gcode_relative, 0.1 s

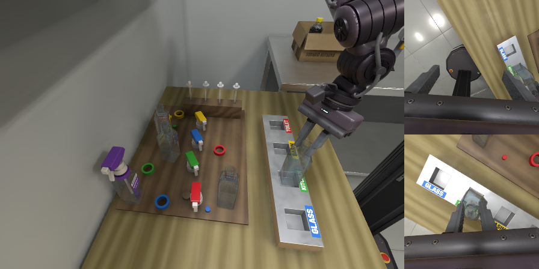R 313 -323 188, 24 -9 -97, -33 -94 0, 25. L 441 -50 386, 0 0 -100, 0 -100 0, 110. Base. Camera 723 -284 562, -52 -49 -70, -67 74 -2

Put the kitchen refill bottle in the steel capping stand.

T1 G91 G1 X0.3 Y-0.1 Z-5.4 A0.0 B0.0 C0.0 S17.9
